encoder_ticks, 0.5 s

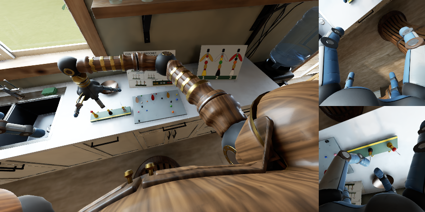R joints -1 80 -83 87 79 -96 63, 589 225 176, 1 1 -100, 91 41 1, 25, tips 0 -22 163, 145 0 158, 0 23 163, -146 0 158. L joints 99 102 -38 144 -39 107 -23, 265 360 484, 0 0 -100, 15 -99 0, 195, tips 0 110 179, 110 0 179, 0 -110 179, -110 0 179. Torso joints 428. Base. Camera 102 -17 749, 52 -17 -84, -30 -95 0
2032,2960,1101,3035,2948,961,2761,25,0,-22,163,145,0,158,0,23,163,-146,0,158,3180,3206,1614,3686,1601,3262,1781,195,0,110,179,110,0,179,0,-110,179,-110,0,179,428,0,0,2048

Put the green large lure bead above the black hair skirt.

2207,2935,1078,3224,2950,942,2773,25,0,-22,163,145,0,159,0,23,163,-146,0,158,3181,3205,1614,3685,1601,3264,1780,195,0,110,179,110,0,179,0,-110,179,-110,0,179,428,0,0,2048
